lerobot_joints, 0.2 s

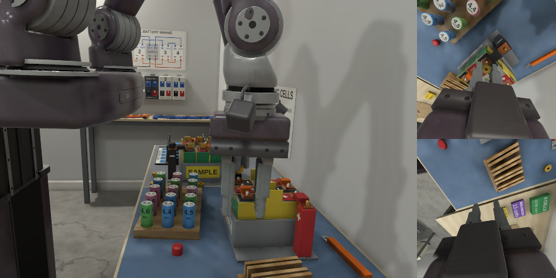R joints 16 14 45 109 0 13 -100, 336 -269 179, 0 0 -100, 100 -10 0, 32. L joints -29 29 38 94 -1 19 160, 375 18 149, 0 1 -100, 76 65 0, 20. Torso joints 827. Base. Camera 263 -639 349, 6 98 -21, 100 -5 3
{"right_j1.pos": 16.0, "right_j2.pos": 13.6, "right_j3.pos": 44.5, "right_j4.pos": 108.7, "right_j5.pos": -0.4, "right_j6.pos": 13.2, "right_j7.pos": -100.0, "right_grip.pos": 34, "left_j1.pos": -28.5, "left_j2.pos": 29.4, "left_j3.pos": 37.9, "left_j4.pos": 93.9, "left_j5.pos": -0.5, "left_j6.pos": 19.0, "left_j7.pos": 159.6, "left_grip.pos": 22, "t1.pos": 826.8, "forward.pos": 0.0, "left.pos": 0.0, "turn_left.pos": 0.0}

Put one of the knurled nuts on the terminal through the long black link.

{"right_j1.pos": 16.1, "right_j2.pos": 13.6, "right_j3.pos": 44.6, "right_j4.pos": 108.7, "right_j5.pos": -0.3, "right_j6.pos": 13.2, "right_j7.pos": -100.0, "right_grip.pos": 34, "left_j1.pos": -28.5, "left_j2.pos": 31.1, "left_j3.pos": 38.6, "left_j4.pos": 93.0, "left_j5.pos": -0.5, "left_j6.pos": 17.4, "left_j7.pos": 159.6, "left_grip.pos": 0, "t1.pos": 826.9, "forward.pos": 0.1, "left.pos": 0.0, "turn_left.pos": 0.0}
